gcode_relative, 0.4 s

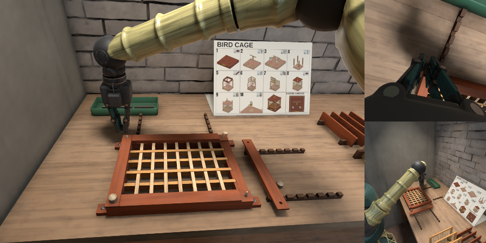R 759 216 58, 0 0 -100, -13 -99 0, 13. Camera 190 154 450, 80 -20 -57, -21 -98 4

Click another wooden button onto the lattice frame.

G91 G1 X-46.9 Y-14.0 Z10.3 A0.0 B0.0 C0.0 S0.2
